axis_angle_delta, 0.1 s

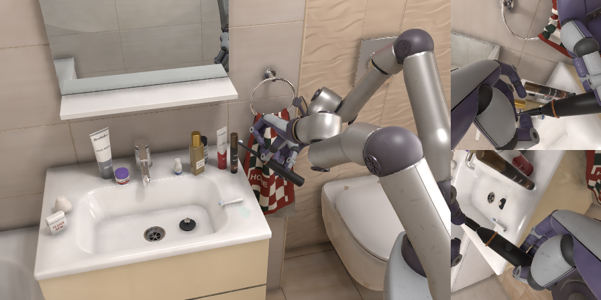R 434 -294 921, 2 96 -26, 65 -22 -73, 22, tips 17 31 137, 24 70 138, 5 70 138, -13 69 133. L 512 -275 997, 62 7 -78, -44 86 -27, 9, tips 17 -29 113, 25 -73 114, 5 -36 98, -11 -31 88. Camera 356 778 1735, 18 -80 -57, -98 -22 -1

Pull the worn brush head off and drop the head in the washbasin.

right position: 0.0 0.0 0.0; gripper: 0.8; thumb: 0.4 4.3 -1.9; index: -0.2 -2.6 -1.1; middle: 0.0 -1.2 -0.5; ring: 0.0 -0.5 -0.2
left position: 1.0 0.2 -1.5; rotation: 0.27 0.85 -0.46 1.1; thumb: 0.0 0.0 0.0; index: 0.0 0.0 0.0; middle: 0.0 0.0 0.0; ring: 0.0 0.0 0.0
